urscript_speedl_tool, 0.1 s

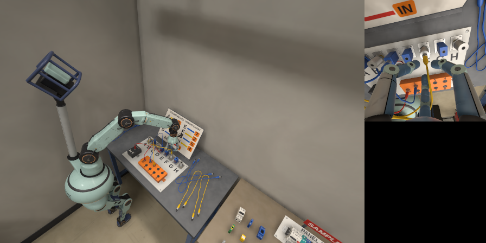R -9 1072 927, -4 100 -9, 13 -8 -99, 30, tips 0 -22 147, 19 11 146, -22 12 147. Base. Camera 1191, 5 64 77, 100 -7 0

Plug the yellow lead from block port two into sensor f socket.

speedl(in_tool([-0.022, -0.044, -0.211, -0.29, -0.01, -0.60]), a=5)
rq_move(202)
set_thumb([0.000, 0.000, 0.000])
set_index([0.000, 0.000, 0.000])
set_middle([0.018, -0.006, 0.010])
set_base([0.000, 0.000, 0.00])
